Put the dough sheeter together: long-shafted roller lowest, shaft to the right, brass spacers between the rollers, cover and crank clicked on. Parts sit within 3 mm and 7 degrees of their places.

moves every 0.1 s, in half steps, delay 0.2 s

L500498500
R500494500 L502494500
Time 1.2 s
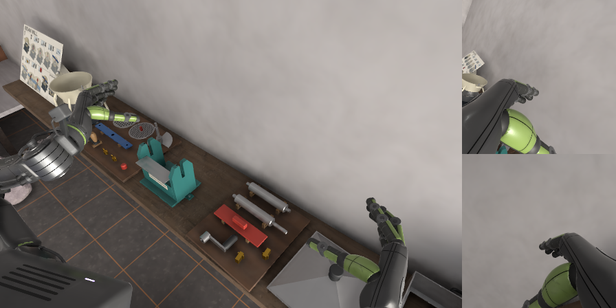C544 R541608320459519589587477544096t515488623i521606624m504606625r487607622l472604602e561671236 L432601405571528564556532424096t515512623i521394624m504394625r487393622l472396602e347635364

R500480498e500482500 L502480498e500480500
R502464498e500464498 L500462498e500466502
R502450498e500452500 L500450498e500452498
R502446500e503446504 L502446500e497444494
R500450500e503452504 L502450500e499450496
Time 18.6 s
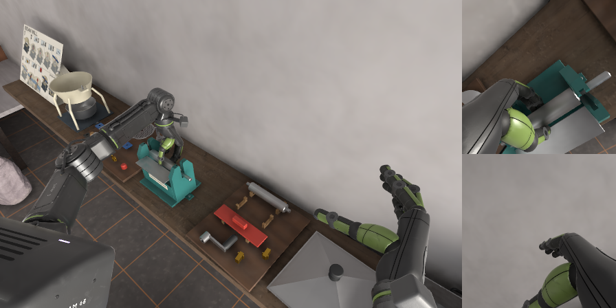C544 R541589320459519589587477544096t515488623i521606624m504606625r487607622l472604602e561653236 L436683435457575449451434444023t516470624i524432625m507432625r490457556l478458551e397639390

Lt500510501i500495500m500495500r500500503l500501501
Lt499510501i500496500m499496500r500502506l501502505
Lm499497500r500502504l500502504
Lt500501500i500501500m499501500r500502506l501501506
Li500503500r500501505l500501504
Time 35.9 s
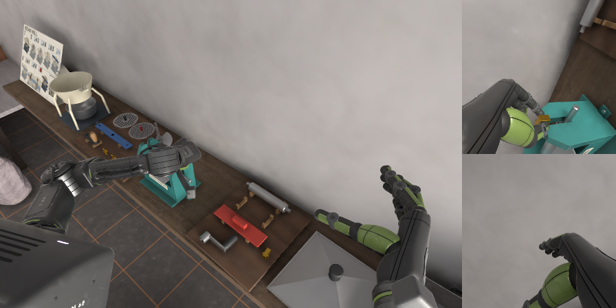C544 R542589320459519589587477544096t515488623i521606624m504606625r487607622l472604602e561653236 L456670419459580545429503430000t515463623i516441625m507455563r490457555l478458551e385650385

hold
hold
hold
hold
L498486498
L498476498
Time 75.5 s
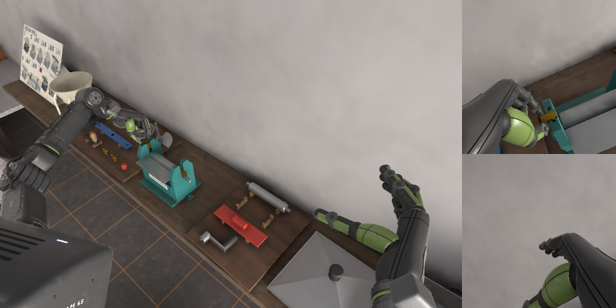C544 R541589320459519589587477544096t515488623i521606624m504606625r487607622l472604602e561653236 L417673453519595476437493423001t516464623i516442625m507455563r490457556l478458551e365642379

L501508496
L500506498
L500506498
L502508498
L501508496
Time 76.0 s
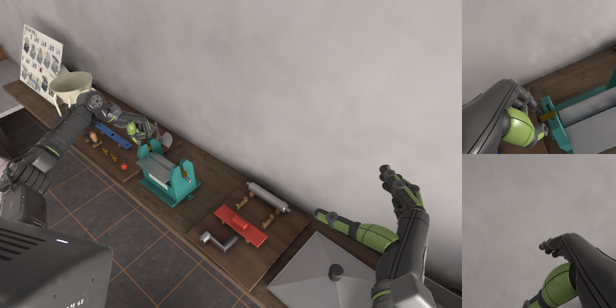C544 R541589320459519589587477544096t515488623i521606624m504606625r487607622l472604602e561653236 L417676453519595476437493423001t516464623i516442625m507455563r490457556l478458551e365643378

L499506496
L500506498
hold
hold
L499498496
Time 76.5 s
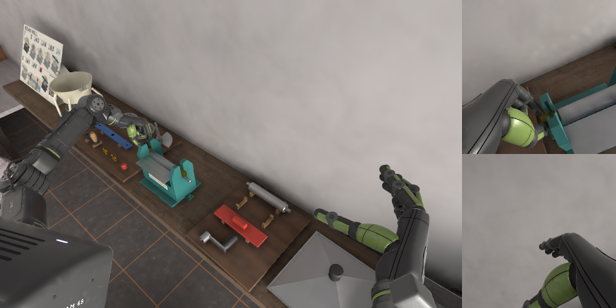C544 R541589320459519589587477544096t515488623i521606624m504606625r487607622l472604602e561653236 L417679453519595476437493423001t516464623i516442625m507455563r490457556l478458551e364644378

hold
hold
Lt501493498i501509497
Lt500498499i500503499
Lt500501500i500499500
Lt500503500i500497500
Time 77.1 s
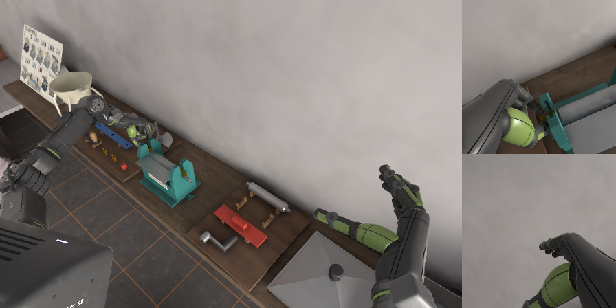C544 R541589320459519589587477544096t515488623i521606624m504606625r487607622l472604602e561653236 L417679453519595476437493423001t516464623i516442625m507455563r490457556l478458551e364644378

hold
hold
hold
Lt500502500i500499500m500501504r500500503l500501503
L500492500t500502501i500498501r500502506
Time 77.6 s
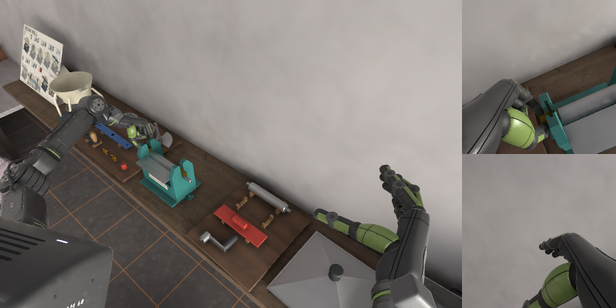C544 R541589320459519589587477544096t515488623i521606624m504606625r487607622l472604602e561653236 L417679453519595476437493423005t516467623i516439625m507455563r490457556l478458551e364644378

L496472503t499503501i499498501m499501508r500501504l501503504
L491450506i499498501r500503504l501501504
L489434504m500500505r500501504l501501504
L490432502m500500502r500502503l500500503
L494454499m500500502r500500502
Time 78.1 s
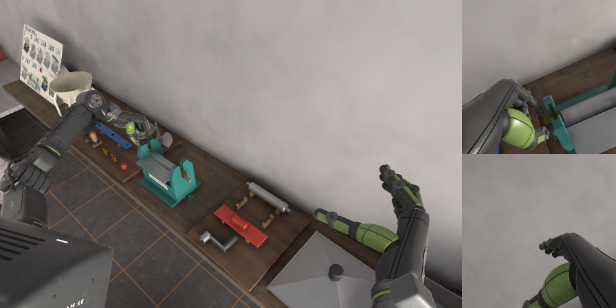C544 R541589320459519589587477544096t515488623i521606624m504606625r487607622l472604602e561653236 L415672454519595476437493423009t515470624i515436626m506457571r490459562l479461556e366641379

L497482496m500500502r500500502l500500502
hold
hold
hold
Lt500505501i500494501m499500505
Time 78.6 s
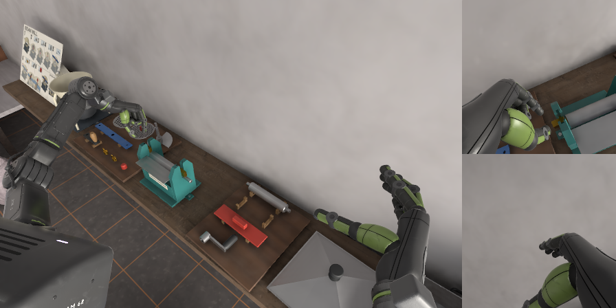C544 R541589320459519589587477544096t515488623i521606624m504606625r487607622l472604602e561653236 L414665454519595476437493423009t515471624i515436626m507457574r490460566l478461560e367640380

Lt500517502i501481502m499497520
Lt500531501i504468501m498476542
Lt500535498i507466498m498444545
Lt500527496i506476496m501446530
Li505489497m502459510
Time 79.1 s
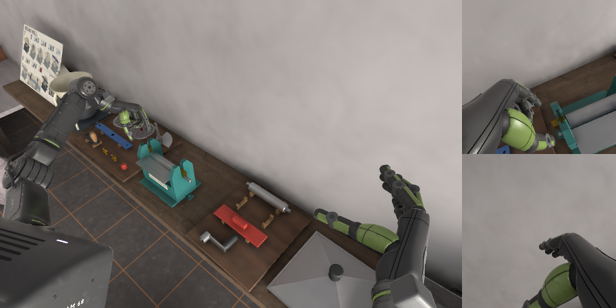C544 R541589320459519589587477544096t515488623i521606624m504606625r487607622l472604602e561653236 L414665454519595476437493423062t515498626i518405627m504436615r490460566l478461560e367640380

Lm502482500
hold
hold
hold
hold
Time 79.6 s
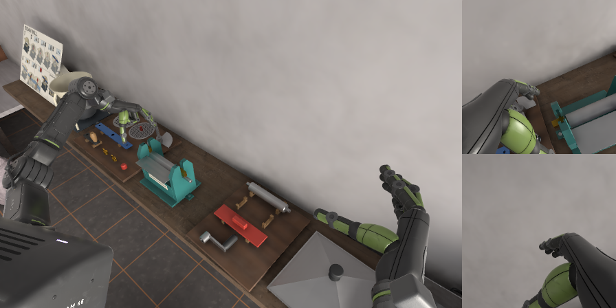C544 R541589320459519589587477544096t515488623i521606624m504606625r487607622l472604602e561653236 L414665454519595476437493423096t515512623i523394624m506394625r490460566l478461560e367640380

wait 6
L528492485504500501500t500484502i500512501m500510500
L558488473508500500500t500482502i500515501m500513500
L579484465510500500500t500483501i500513500m500513500
L588482459510500500500t500488500i500511500m500512500
L594482458510500500500t500487500i500512500m500512500
L598482457512502498500t500491500i500513500m500512500
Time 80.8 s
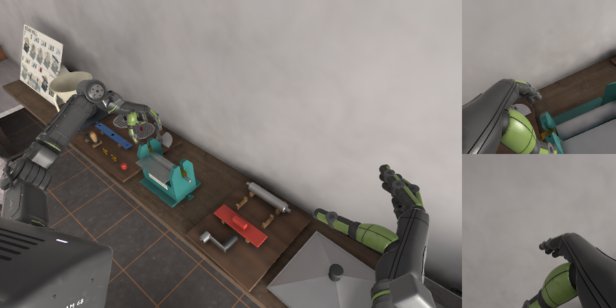C544 R541589320459519589587477544096t515488623i521606624m504606625r487607622l472604602e561653236 L427663449518597481437497422071t515495624i523410625m506407625r490460566l478461560e366641380

L596480457512502498500t500494500i500510500m500512500
L597482455512500500500t500497500i500505500m500505500
L597486455512500500500t500497500i500503500m500505500
L597492455512502498500
L598500457510502498500t501498500i500503500l501500499
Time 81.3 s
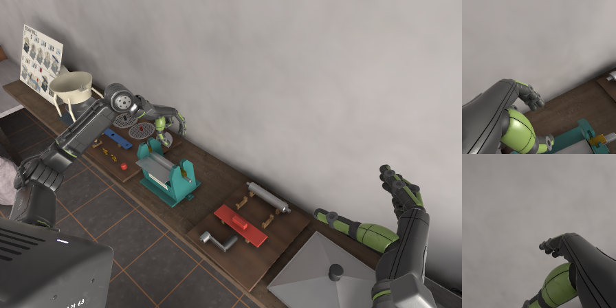C544 R541589320459519589587477544096t515488623i521606624m504606625r487607622l472604602e561653236 L453659439518598492436505423045t515484624i523424625m506423625r490460566l478461560e375645383

L596508457510500500500t500501500i501500500m501500500l501500500e558518513
L594518458512500500500t501495500i500502500m500502500r500500499l500500499e559518511
L592524458512500500500t500499500i500499500m500501500r500499500l500500501e560522507
L590532460512502500500r500500501l501500500
L590536460512502498500m500499500r500500501l501500500
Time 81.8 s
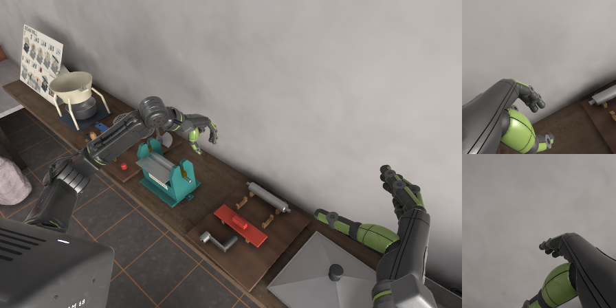C544 R542589320459519589587477544096t515488623i521606624m504606625r487607622l472604602e561653236 L479662429518598502436513424040t515481624i524426625m506425625r490460566l479461559e391651386

L588540461512500498500
L586540461510500500500
L588542461510500500500
L586542461512500498500
L580546462512502498500
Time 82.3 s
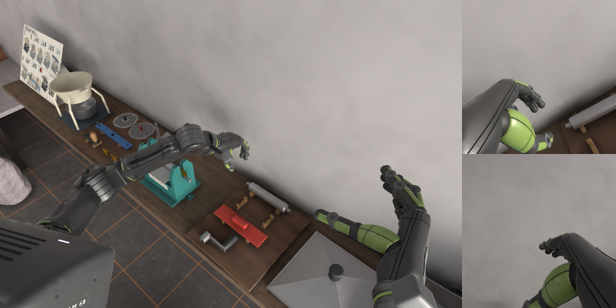C544 R542589320459519589587477544096t515488623i521606624m504606625r487607622l472604602e561653236 L503673419518598511435520427040t515481624i523426625m506425625r490460566l479461560e410658385

L571546468510502500500
L553550478508500500500
L532548486e524518485
L511530494
L500508498502500498500
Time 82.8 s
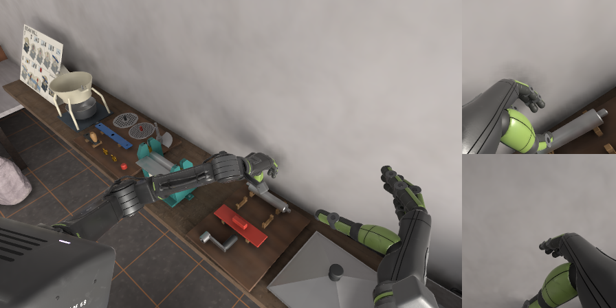C544 R542589320459519589587477544096t515488623i521606624m504606625r487607622l472604602e561653236 L522686412518596520435527429041t515481624i523426625m506425625r490460566l479461560e423665379

hold
hold
hold
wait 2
L496498501
hold
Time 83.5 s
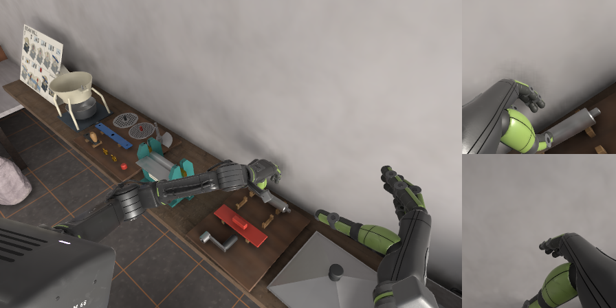C544 R542589320459519589587477544096t515488623i521606624m504606625r487607622l472604602e561653236 L523689411519596521435528430041t515481624i523426625m506425625r490460566l479461560e423666379

L496498501
hold
hold
L498514498
L496530499
L496538501
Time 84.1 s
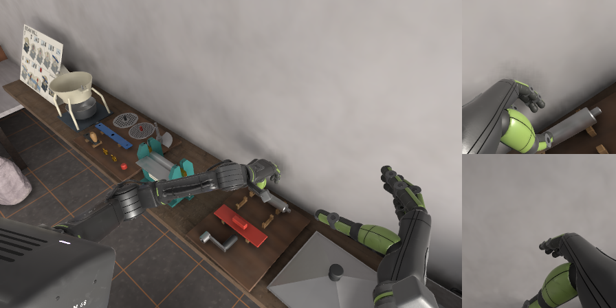C544 R542589320459519589587477544096t515488623i521606624m504606625r487607622l472604602e561653236 L523689412519596521435528430041t515481624i523426625m506425625r490460566l479461560e422666379

L496536501
L498536498
L498530498500502500500t500499500
L498524498t500492499i500504500m500504500r500500499l500500499
L498518500t500498500i500502500m500503500l499500500
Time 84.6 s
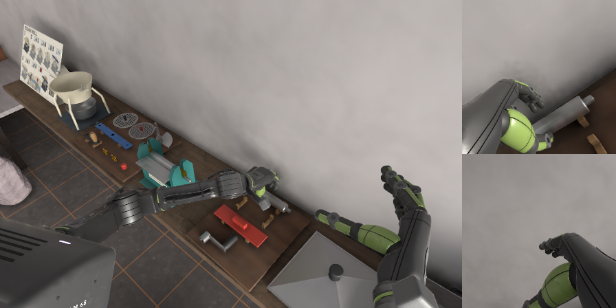C544 R542589320459519589587477544096t515488623i521606624m504606625r487607622l472604602e561653236 L523699412519596521435528430041t515481624i523426625m506425625r490460566l479461560e421670377

Lt501489498i500506499m500505499r500500498l500500499
L498502498t500502500i501500500m500500501r500500501l500500501
Li500499500m500499500r500500501
Li500510501m500510501r500500501
Lt500491498i499505499m500505498r500500499l500500499
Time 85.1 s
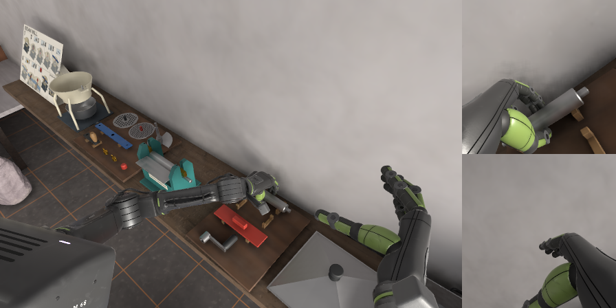C544 R542589320459519589587477544096t515488623i521606624m504606625r487607622l472604602e561653236 L522703412519596520434528430031t515475624i524430625m506429625r490460566l479461559e421671376

Lt500497501i500504500m500504500r500500499l501500500
Lt500495500i500505499m500503499
Lt501490498i499512498m500509498r500500498l500500499
Lt502478492i498517495m499515494r500500497l500500497
Lt503473490i497519494m499516493l501500497
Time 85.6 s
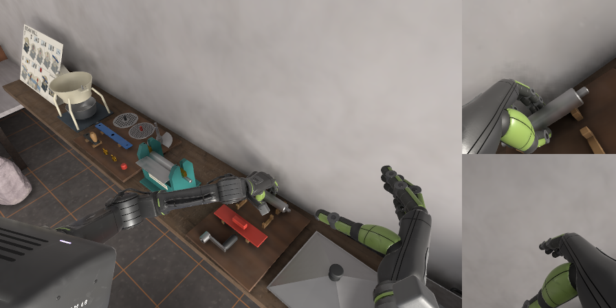C544 R542589320459519589587477544096t515488623i521606624m504606625r487607622l472604602e561653236 L522703412519596520434528430026t515474624i524433626m506433626r490460566l479461560e421671376

Lt503472489i497519493m499517493r500500497l501499497
Lt503472490i497519494r500500497l501499497
hold
Lr500500497l500500498
hold
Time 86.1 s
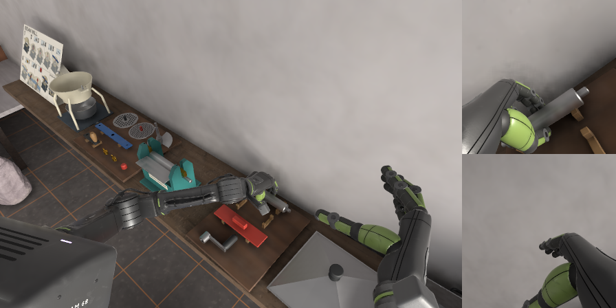C544 R542589320459519589587477544096t515488623i521606624m504606625r487607622l472604602e561653236 L523703412519596521434528430022t515473624i524436626m506435625r490460560l479460554e421671376

Lr500499497l500500498
L498486498
L498470498
L494448499r499499499l500499499
L486434501e493472518
L469426508e480470522
L448422514502498498500t503471489m499514494r500499499l500499499e460472524
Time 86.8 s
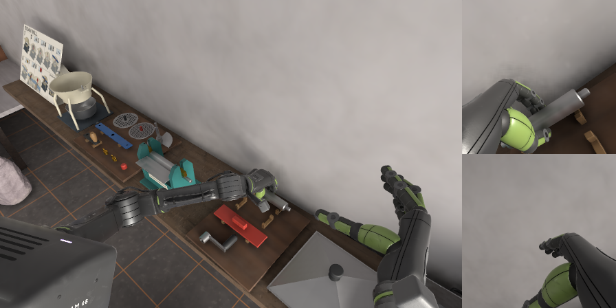C544 R542589320459519589587477544096t515488623i521606624m504606625r487607622l472604602e561652236 L522697412519596520434528430022t515473624i524437626m506436625r490459557l479460552e420668378

L428426520504498497500e441474523
L415432522504498497500e426472520
L405436524504498497500e416470516
L405444524504500497500e410468511
L403448527504500497500
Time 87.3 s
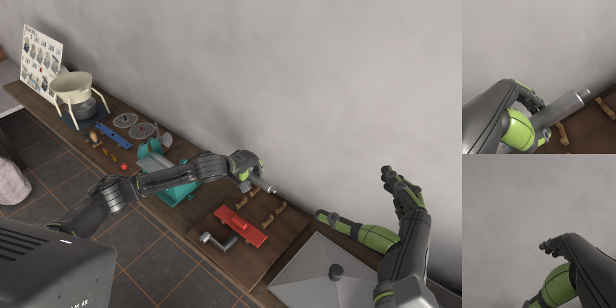C544 R542589320459519589587477544096t515488623i521606624m504606625r487607622l472604602e561652236 L505678417520595523436531430022t515474624i524437626m506436625r490458556l478458551e403661384

L399450527
L399456525504498497500
L397462528504498497500
L397466528504500497500
L395470528504500497500
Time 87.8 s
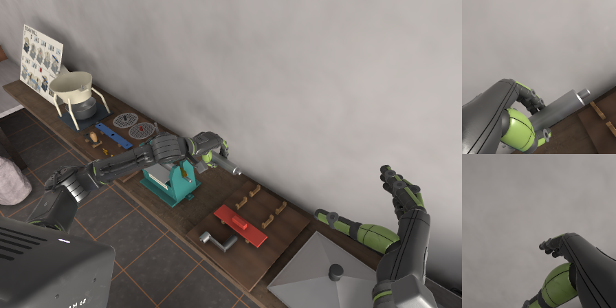C544 R542589320459519589587477544096t515488623i521606624m504606625r487607622l472604602e561653236 L479666424523594526437535430022t515474624i524437626m506436625r490458556l478458551e377651382

L395476526502498498500
L393480529502498498500
L399486525504498497500
L407492524
L424506519502500498500
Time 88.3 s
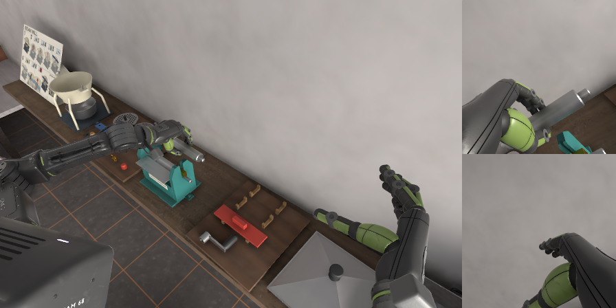C544 R541589320459519589587477544096t515488623i521606624m504606625r487607622l472604602e561653236 L451661432525592529439538431022t515474624i524437626m506437625r490458556l478458551e352630370

L447524512
L472526505
L490510500
hold
hold
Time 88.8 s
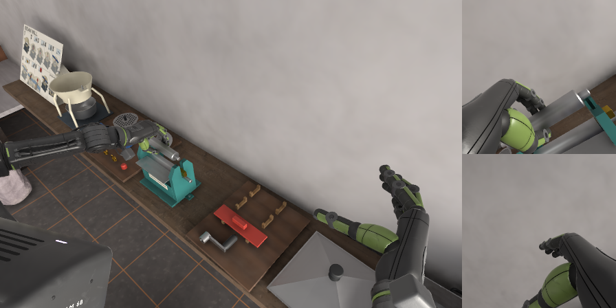C544 R541589320459519589587477544096t515488623i521606624m504606625r487607622l472604602e561653236 L436665437527592530440540431022t515474624i524437626m506437625r490458556l478458551e346618364

Lt504470489i497517494m500513495r500499500
hold
hold
L501494496
L503494495
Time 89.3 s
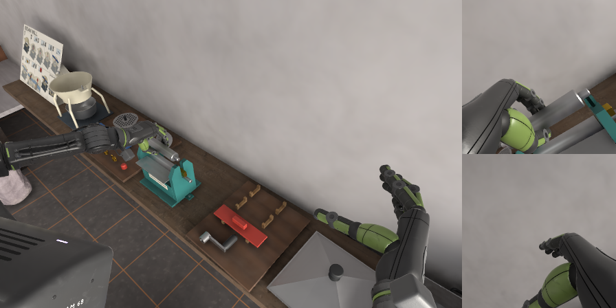C544 R541589320459519589587477544096t515488623i521606624m504606625r487607622l472604602e561653236 L436665436526592530440540431022t515474624i523437626m507437626r490457556l478458551e346618364

hold
hold
hold
L500500498502498500500
L500506498502498498500
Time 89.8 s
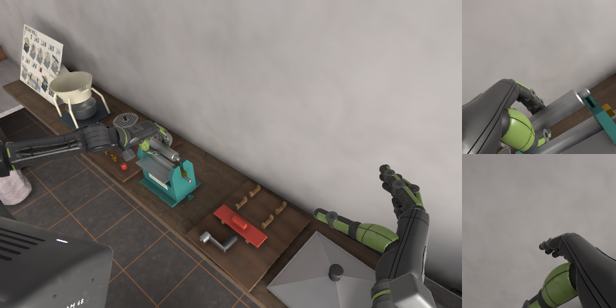C544 R541589320459519589587477544096t515488623i521606624m504606625r487607622l472604602e561653236 L436665436526592530440540431022t515474624i523437626m507437626r490457556l478458551e346618364

L502510498
L502510498
L499510496
L499512496
L499516496
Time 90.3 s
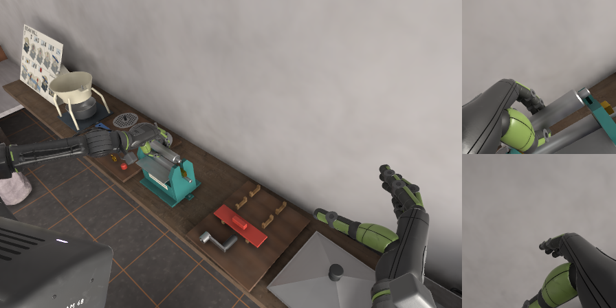C544 R541589320459519589587477544096t515488623i521606624m504606625r487607622l472604602e561653236 L436669437527591531441541431022t515474624i523437626m507437626r490457556l478458551e347620364

L499520496
L499512496
L499502496
L499500496
L501504496
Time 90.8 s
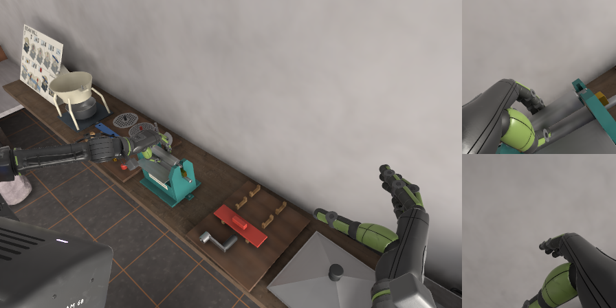C544 R541589321459519589587477544096t515488623i521606624m504606625r487607622l472604602e561653236 L436674437527591531441541431022t515474624i523437626m507437626r490457556l478458551e347621365

L501506496
L500504498
hold
hold
Lt505469488i498516494
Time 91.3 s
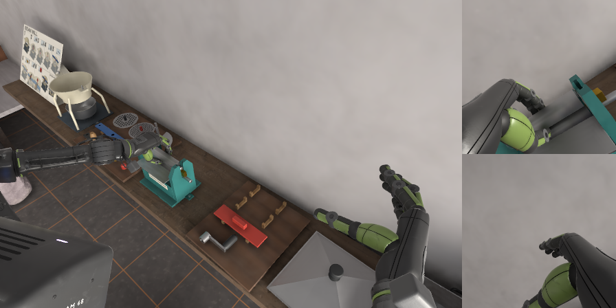C544 R541589320459519589587477544096t515488623i521606624m504606625r487607622l472604602e561653236 L436677437527591531441541431022t515474624i523437626m507437626r490457556l478458551e347622366

hold
L499496496t503476492i499512496m499510496
Lt501492498i499504499m500504499
Lt500501500i499499500m500499500
Lt500503500i499497500m500497500
Lt500504500i499495500m500495500
Lt500507500i500489499m500490499r500501502l500502504
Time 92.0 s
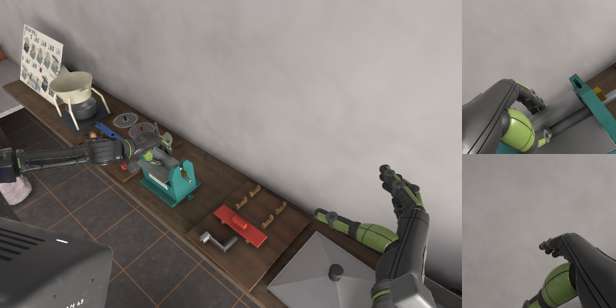C544 R541589320459519589587477544096t515488623i521606624m504606625r487607622l472604602e561653236 L436677437527591531441541431026t515476624i523436626m507436626r490457556l478458551e347622366

Li500492499m500492499r500502506l500501503
Lt500502500m500495499r500501504l501502506
Li501500500r500501503l501500503
Lt500500501r500500502l500500503
Lm499501500l500500502
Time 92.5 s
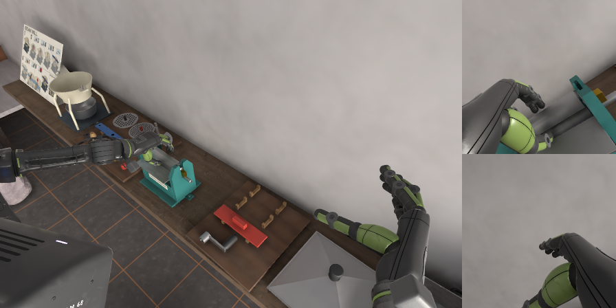C544 R541589320459519589587477544096t515488623i521606624m504606625r487607622l472604602e561653236 L436676437527591531441541431039t515480624i523426625m507426625r490459561l478460556e347622365

L500498498r500500502
L499496496r500500502
L494478491t500501500r500500502l501500501
L489456484r500500502
L486436480
L486432480l500501501e485460472
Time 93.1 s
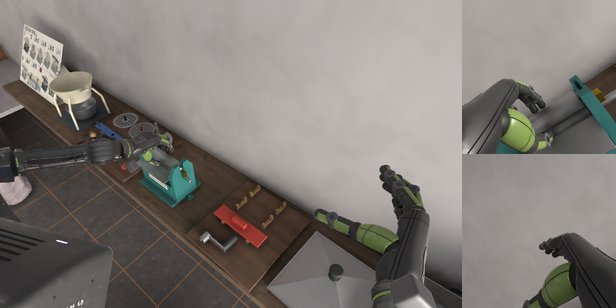C544 R541589320459519589587477544096t515488623i521606624m504606625r487607622l472604602e561653236 L435674436527591531441541431038t515480625i524427625m506427625r490459564l479460559e346618363

L493454487r500501501
L499482494
hold
hold
hold
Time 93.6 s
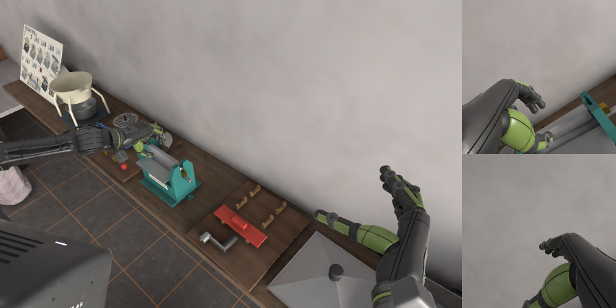C544 R541589320459519589587477544096t515488623i521606624m504606625r487607622l472604602e561653236 L433663433527591531441541431038t515480625i524427625m506427625r490460566l479461560e344613360

hold
Li500498501
Lt500507501i498490502m500509496
Lt500519501i495479501m499522480
Lt500528499i495473498m500528461
Lt500525497i494478496m501520456
Lt500516497i495487497
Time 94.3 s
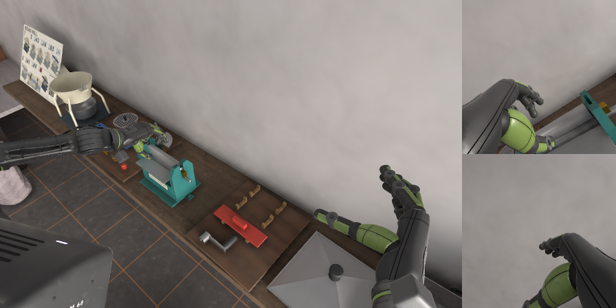C544 R541589320459519589587477544096t515488623i521606624m504606625r487607622l472604602e561653236 L433663433527591531441541431054t515496626i520407627m505449605r490460566l479461560e344613360

Lm501502489
Lm500500496
hold
hold
L523492483494502499500t500483502i500512502
L547484469485504497500
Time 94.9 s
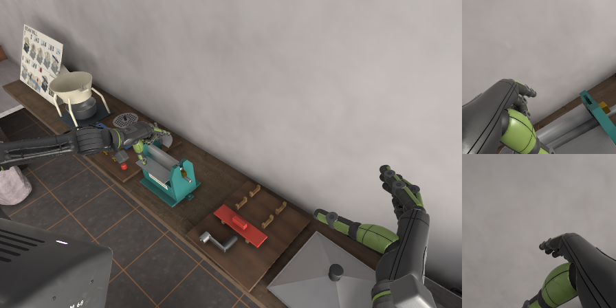C544 R541589320459519589587477544096t515488623i521606624m504606625r487607622l472604602e561653236 L433663433527591531441541431072t515513623i515394624m506457574r490460566l479461560e344613360

L567480457480504494500t500485501i500515501
L576480451478506492500t500491500i500512500
L581484446476506492500t500490500i500511500
L581488446474506493500t500488500i500512500
L584496447474506491500t500490500i500512500
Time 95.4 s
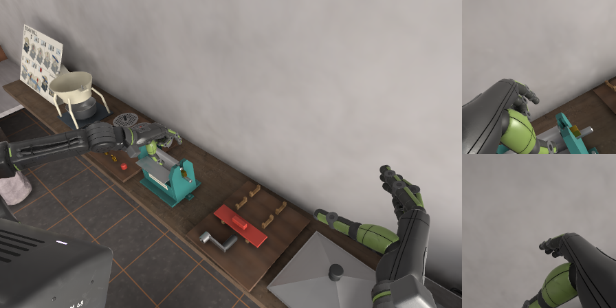C544 R541589320459519589587477544096t515488623i521606624m504606625r487607622l472604602e561653236 L451660421533593513440532427041t515492625i515415626m506457574r490460566l479461560e350626368

L584508447474506491500t500491500i500512500
L582522448474506493500t500492500i500507500
L580532448474508493500t500492500i500506500
L574540451476506490500t500496500e560552517
L571550454474506491500t500497499i500504499e553548510
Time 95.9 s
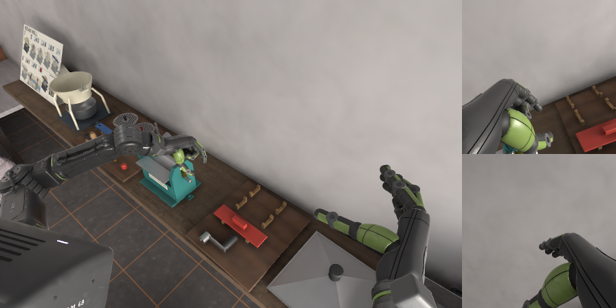C544 R542589320459519589587477544096t515488623i521606624m504606625r487607622l472604602e561653236 L474664407540591488437518424020t515478625i515429626m506457574r490460566l479461560e367648378

L569556456474506491500t501488497i501513497m500500498r500500498l500499498
L567560457474506493500t500499500i500501500m500499500r500500501l500499500
L560560462476506492500m500500501r500500501
L552558466478506492500m500500501r500500501
L538558474484504493500
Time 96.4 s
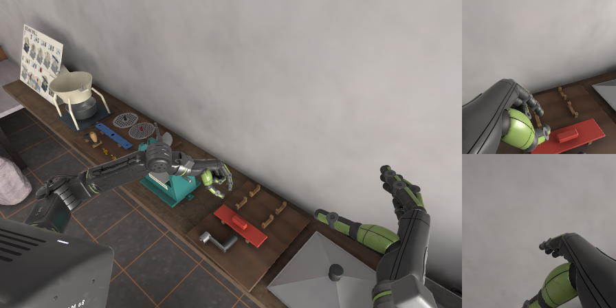C544 R542589320459519589587477544096t515488623i521606624m504606625r487607622l472604602e561653236 L492679395545582465434504425012t515472624i516434625m506456574r490460566l478461559e382662379

L522550486491502496500t500501500
L509530492496500499500
L501510496
hold
hold
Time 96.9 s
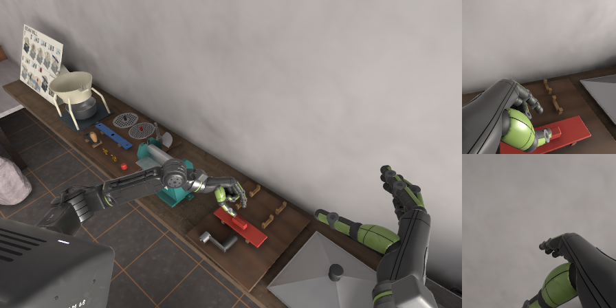C544 R542589320459519589587477544096t515488623i521606624m504606625r487607622l472604602e561653236 L499690391547577457432500427015t515474625i516432625m506457574r490460566l478460560e386668377

hold
hold
L498498500
L496498501
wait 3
L500506490
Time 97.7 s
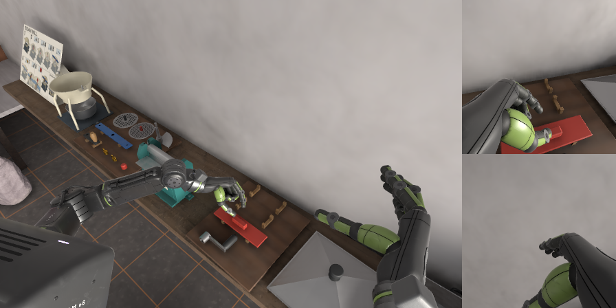C544 R542589320459519589587477544096t515488623i521606624m504606625r487607622l472604602e561653236 L498690391547577457432500426015t515474625i516432625m506457574r490460566l478460560e385668377

L502514479
L502522477500500498500
L501526484
L498526490
L499522494t500498500i499501500
L500520498t500494499i500505499m500500499r500500499l501500499
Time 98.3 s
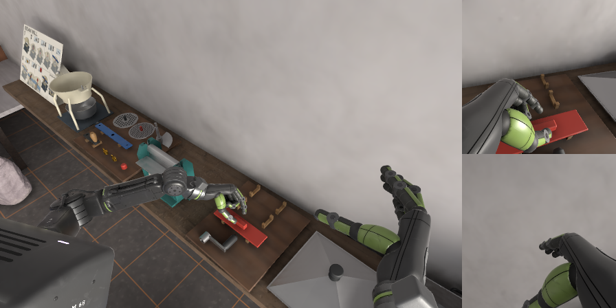C544 R542589320459519589587477544096t515488623i521606624m504606625r487607622l472604602e561653236 L499695387548577457432501426015t515474625i516432625m506457574r490460566l478460560e385671375

L500516500t500498500i500501500m499500500r499500500l501501500
Li500501500m500500501r499500500
Lm500500501r500500501
L498498498
Lt500495500i500505500
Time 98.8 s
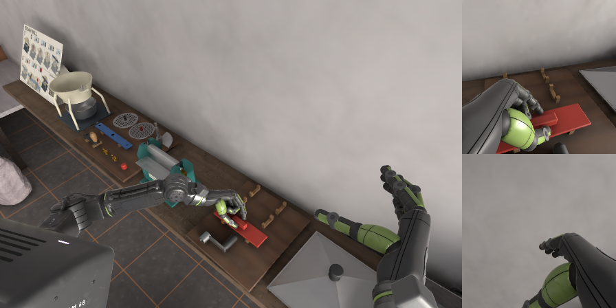C544 R542589320459519589587477544096t515488623i521606624m504606625r487607622l472604602e561653236 L499700387548577457432501426012t515472625i515434625m506457574r490460566l479461560e385673374

Lt500494500
Lt500494500i500505500
Lt500495500i500505500
Lt500497499i500504499r500500499
Lt501492497i502509497m500500498r500499498l500499498
Lt501487495i502513495m500500497r500500497l500500497
